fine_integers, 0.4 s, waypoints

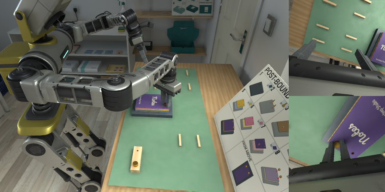R 518 -78 59, 0 0 -100, -66 75 0, 16. L 443 214 157, 34 0 -94, -2 -100 0, 110. Base. Camera 394 -793 615, 3 81 -58, 100 -5 -2
51752,-7802,5914,-11014,29422,7,1643,44288,21398,15674,-30920,315,-5481,11000,0,0,0

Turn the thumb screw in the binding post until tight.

51780,-7764,5909,827,31406,12,0,44289,21392,15671,-30920,318,-5480,11000,-47,-4,2
